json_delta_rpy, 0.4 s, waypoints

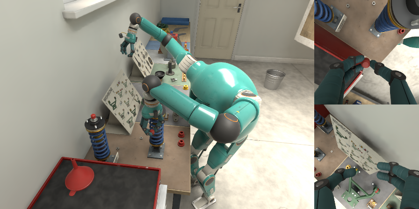R 381 -515 408, 36 6 -93, 17 -98 0, 42, tips 0 -30 129, 12 29 130, -12 29 130. L 481 109 300, 0 0 -100, -100 1 0, 11, tips 0 15 145, 12 -13 146, -12 -14 146. Base. Camera 741 686 895, -36 -73 -58, -90 44 0

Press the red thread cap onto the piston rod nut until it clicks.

{"right": {"position": {"x": -0.1, "y": -0.2, "z": 0.1}, "grip": 0.34, "thumb": {"thumb_x": 0.0, "thumb_y": -0.6, "thumb_z": 0.0}, "index": {"index_x": 0.0, "index_y": 0.8, "index_z": -0.8}, "middle": {"middle_x": 0.0, "middle_y": 0.9, "middle_z": -0.5}}, "left": {"position": {"x": -46.8, "y": -34.6, "z": 81.0}, "rotation": {"roll": 0.3, "pitch": 0.0, "yaw": -3.3}, "grip": 0.00, "thumb": {"thumb_x": 0.0, "thumb_y": -8.8, "thumb_z": -3.4}, "index": {"index_x": 0.0, "index_y": 8.8, "index_z": -3.0}, "middle": {"middle_x": 0.0, "middle_y": 7.1, "middle_z": -2.5}}, "base": {"forward": 0.2, "left": 0.0, "turn_left": 0.0}}
